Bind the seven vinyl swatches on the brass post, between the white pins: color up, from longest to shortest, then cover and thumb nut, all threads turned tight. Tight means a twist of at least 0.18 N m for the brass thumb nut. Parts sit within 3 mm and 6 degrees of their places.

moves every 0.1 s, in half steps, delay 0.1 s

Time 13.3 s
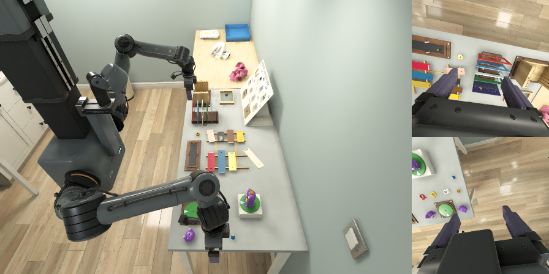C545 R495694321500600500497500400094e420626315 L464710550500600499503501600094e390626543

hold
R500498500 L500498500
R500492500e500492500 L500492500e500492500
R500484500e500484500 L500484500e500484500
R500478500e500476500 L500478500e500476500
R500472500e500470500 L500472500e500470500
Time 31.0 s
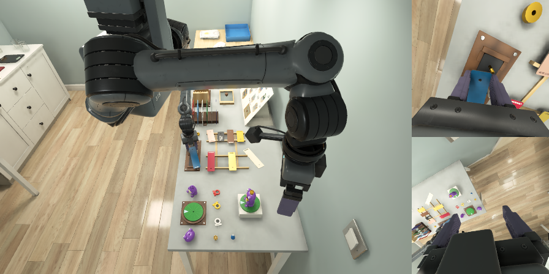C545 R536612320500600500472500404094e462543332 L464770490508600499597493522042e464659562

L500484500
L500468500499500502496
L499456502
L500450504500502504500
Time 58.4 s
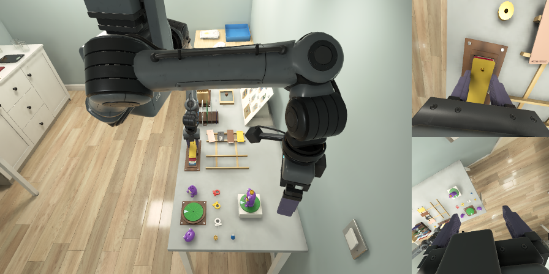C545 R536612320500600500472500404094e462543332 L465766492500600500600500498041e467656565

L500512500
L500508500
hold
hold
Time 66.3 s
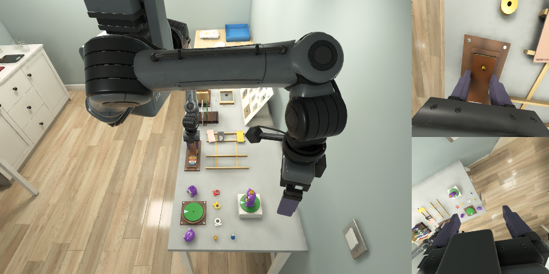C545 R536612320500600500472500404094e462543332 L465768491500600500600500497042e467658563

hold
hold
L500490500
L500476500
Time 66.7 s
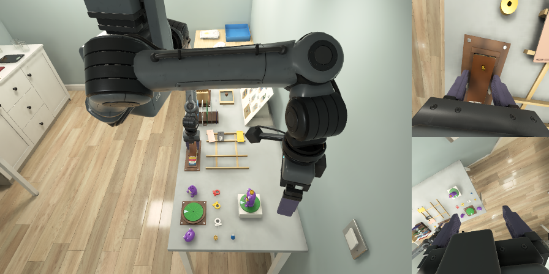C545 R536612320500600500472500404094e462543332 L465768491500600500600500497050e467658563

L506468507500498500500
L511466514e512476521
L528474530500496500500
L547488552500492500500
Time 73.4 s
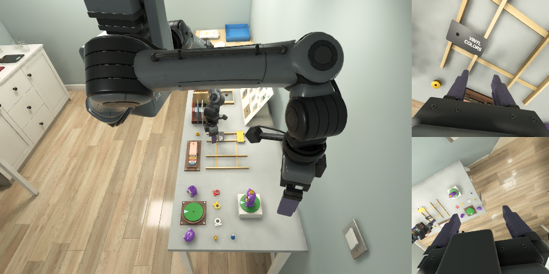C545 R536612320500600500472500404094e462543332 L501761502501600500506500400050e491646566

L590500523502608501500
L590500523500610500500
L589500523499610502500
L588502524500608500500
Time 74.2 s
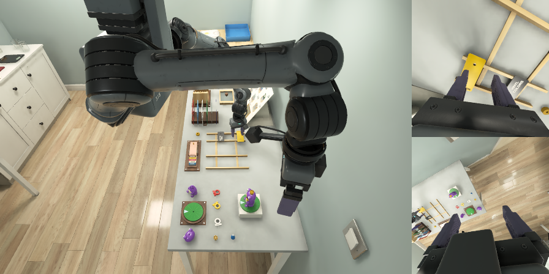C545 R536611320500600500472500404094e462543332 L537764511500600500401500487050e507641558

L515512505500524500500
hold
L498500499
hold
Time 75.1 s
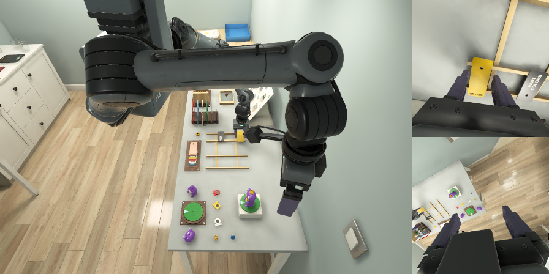C545 R536612320500600500472500404094e462543332 L540769512500600500400500503050e510644554

L500504500
hold
hold
hold
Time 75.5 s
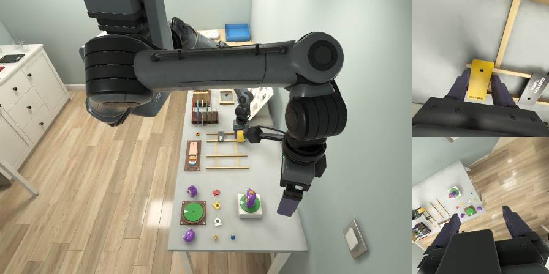C545 R536612320500600500472500404094e462543332 L540770512500600500400500503042e510645553

hold
L500498500500500500496
L500484500
L498470499500494500500
L484458497500478500500
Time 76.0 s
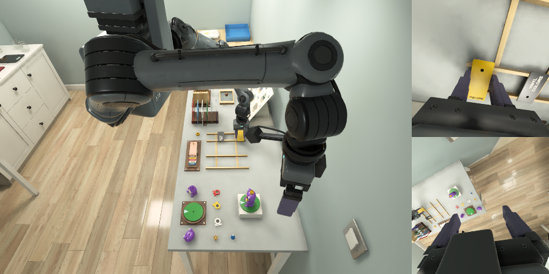C545 R536612320500600500472500404094e462543332 L540768512500600500400500502041e510644554

L462456492500456500500
L439472485500430500500
L424490479500408500500
L414500476500398500500e468510516
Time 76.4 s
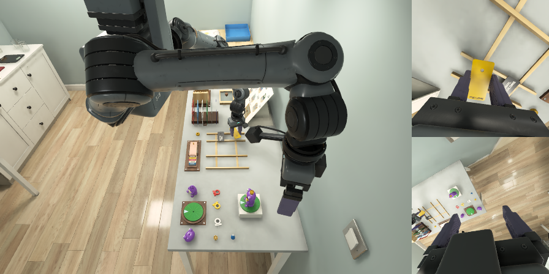C545 R536612320500600500472500404094e462543332 L528760509500600500412500452041e504641561

L413502478500394500500
L413500478500394500500
L411500477500394500500
L414500476500396500500
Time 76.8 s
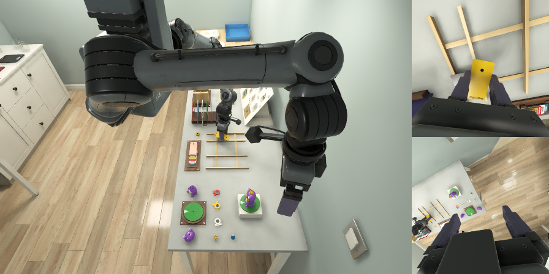C545 R536612320500600500472500404094e462543332 L508760504500600500475500403041e496644565

L414500476500396500500
L414502476500394500500
L413502478498394499500
L413500478498394499500
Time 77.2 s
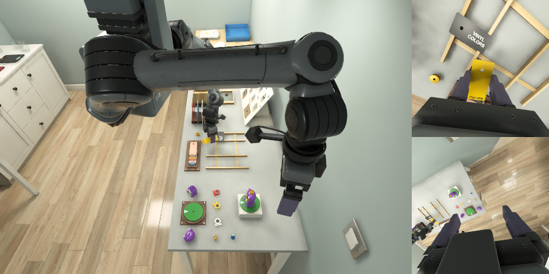C545 R536611319500600500472500404094e462543332 L489760499500600500553500415041e485649566

L413500478500396500500
L416504477500398500500
L424508479500406500500
L443510485500430500500
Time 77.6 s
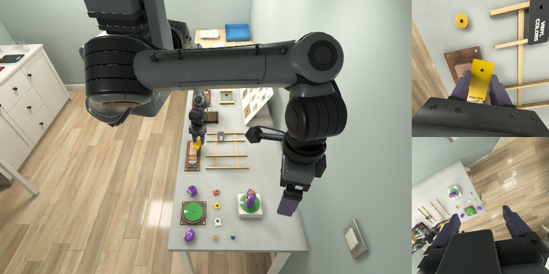C545 R536612320500600500472500404094e462543332 L472761494500600500595500469041e475652567

L465510491500456500500
L484506497500480500500
hold
L500500500500500500500
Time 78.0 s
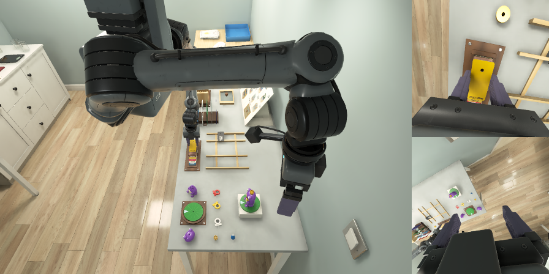C545 R536612320500600500472500404094e462543332 L465763493500600500600500497041e467654566

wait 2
L500504500
L500506500
L500506500
L502508501
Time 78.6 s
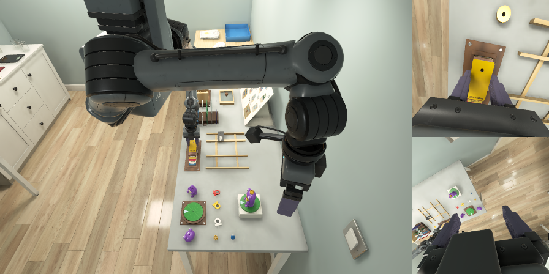C545 R536612320500600500472500404094e462543332 L465764493500600500600500497041e467655566

L500508500
L500508500
L500510500
L500510500
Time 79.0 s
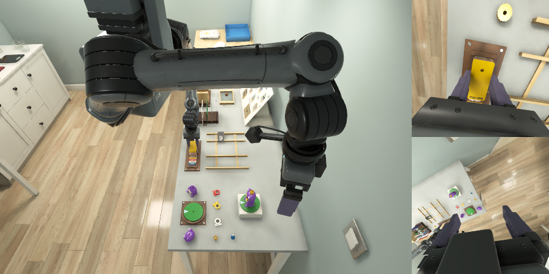C545 R536612320500600500472500404094e462543332 L465765493500600500600500497041e467656565

L500508500
L500506500
hold
hold
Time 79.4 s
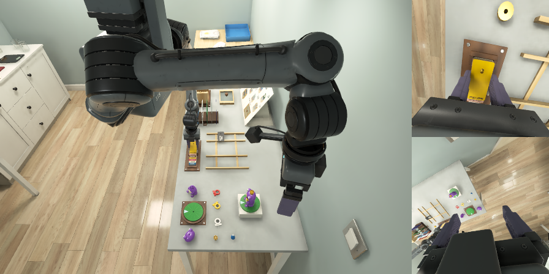C545 R536612320500600500472500404094e462543332 L465767493500600500600500497041e467656564

L500502500500500500510
L500502500500500500509
hold
hold
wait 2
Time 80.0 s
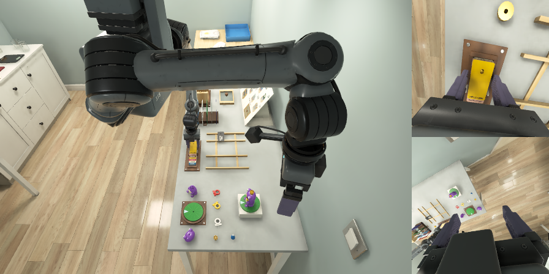C545 R536612320500600500472500404094e462543332 L466767493500600500600500497050e467656564

L498492499
L500478500
L508470506
L525472513
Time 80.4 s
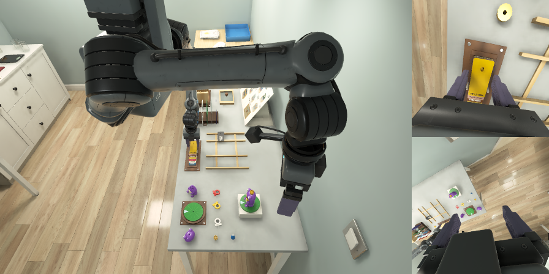C545 R536612320500600500472500404094e462543332 L466764493500600500600500497050e467655565

L549480527
L580490541
L601498553
L610500558e543472511
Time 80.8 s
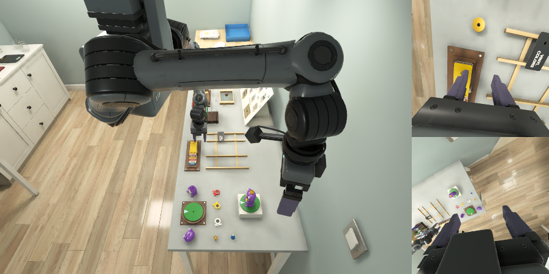C545 R536612320500600500472500404094e462543332 L482760502500600500600500497050e472649570

L608508558
L609518556
L585524545500500500500
L558522531
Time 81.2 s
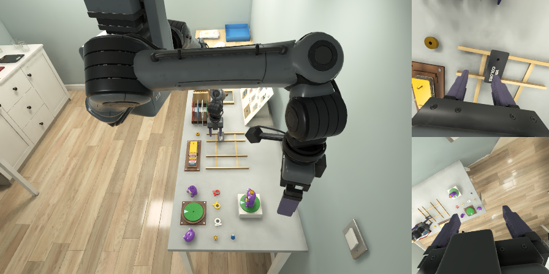C545 R536612320500600500472500404094e462543332 L505764514500600500600500497050e480646570

L532516517
L515506507
hold
hold
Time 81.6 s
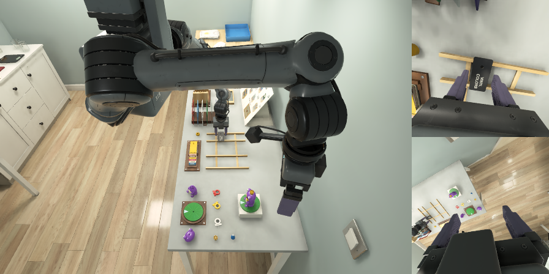C545 R536612320500600500472500404094e462542332 L509766516500600500600500497050e481647569

L500514500
L500526500
L499522497
L500512500500500500488
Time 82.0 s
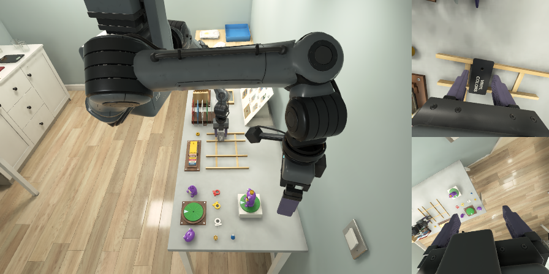C545 R536612319500600500472500404094e462542332 L509770516500600500600500497050e481650567

hold
hold
hold
hold
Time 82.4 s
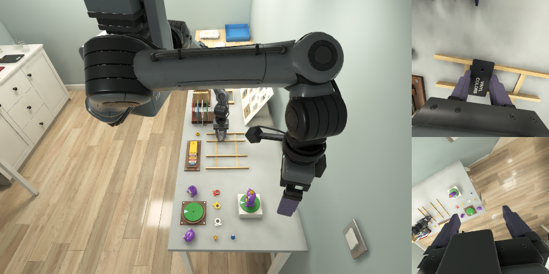C545 R536612320500600500472500404094e462542332 L509770516500600500600500497041e481650567

hold
L500498500500500500496
L500484500
L495470498
L479458488
L456456476
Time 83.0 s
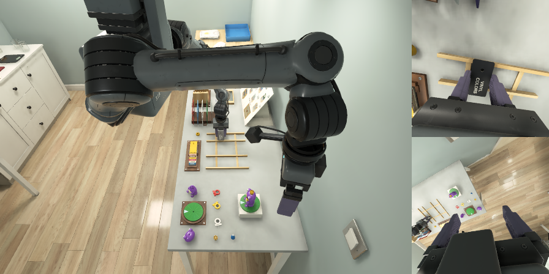C545 R536612320500600500472500404094e462542332 L508766515500600500600500497041e481647569

L427472463
L406490451
L394500443
L394502443
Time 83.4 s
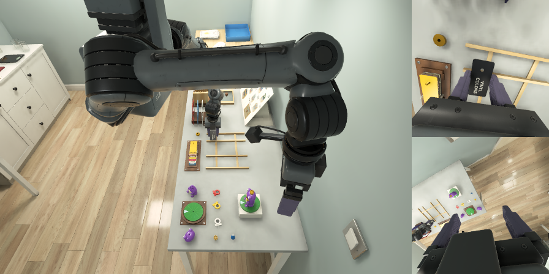C545 R536612320500600500472500404094e462543332 L491760506500600500600500497041e475648570

L397504447
L405508453
L431510464
L456510476
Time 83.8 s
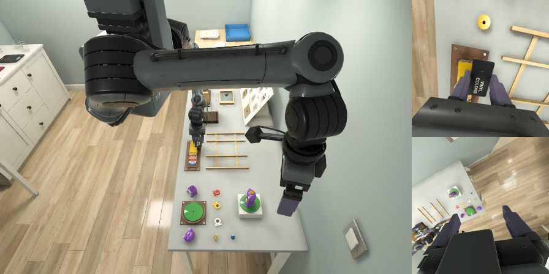C545 R536612320500600500472500404094e462542332 L469762495500600500600500497041e468653567

L481506489
hold
hold
hold
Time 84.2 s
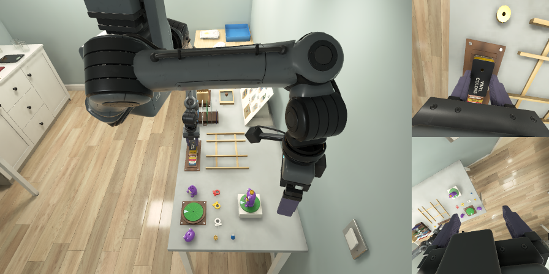C545 R536612320500600500472500404094e462542332 L465763493500600500600500497041e467654566

L500502500
L500506500
L500508500
L500508500
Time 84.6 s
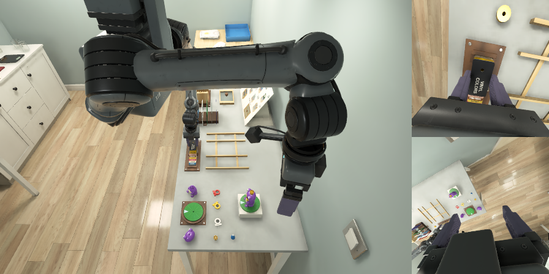C545 R536612320500600500472500404094e462542332 L465764493500600500600500497041e467655566

L500510500
L500512500
L500510500
L500508500
